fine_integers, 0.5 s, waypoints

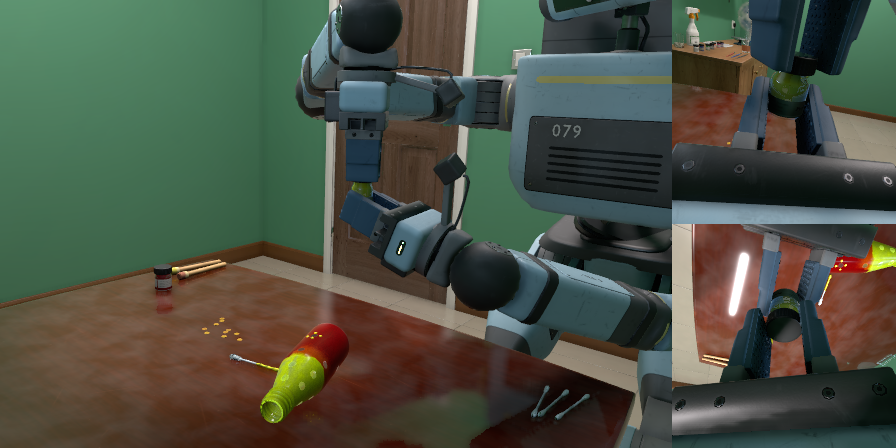R 709 -119 236, 0 0 -100, 84 54 0, 27. L 710 -121 191, 12 -93 34, -99 -12 1, 26. Camera 1269 302 326, -75 -62 -22, -64 77 3
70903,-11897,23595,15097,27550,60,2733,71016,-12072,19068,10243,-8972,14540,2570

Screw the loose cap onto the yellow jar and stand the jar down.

70982,-11861,23426,27153,15848,-9,129,71063,-12038,19135,11343,-8248,16201,2114
